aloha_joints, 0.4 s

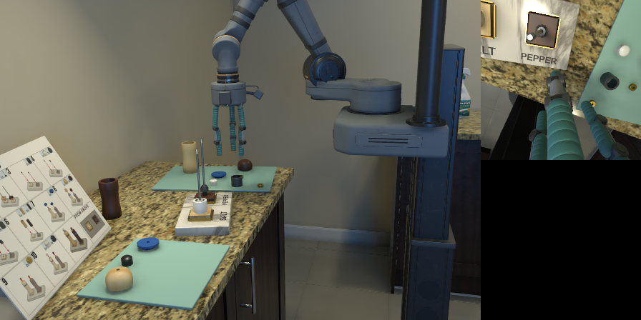R joints 20 -43 19 129 -9 37 -55, 464 58 168, 0 0 -100, 93 -36 0, 59. Torso joints 917. Base. Camera 35 1336 512, 29 -92 -27, -96 -29 -4
[0.348, -0.758, 0.338, 2.253, -0.163, 0.639, -0.954, 0.46, 0.917, 0.000, 0.000, 0.000]

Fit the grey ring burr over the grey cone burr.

[0.507, -0.692, 0.521, 2.251, -0.117, 0.428, -1.114, 0.46, 0.917, 0.000, 0.000, 0.000]
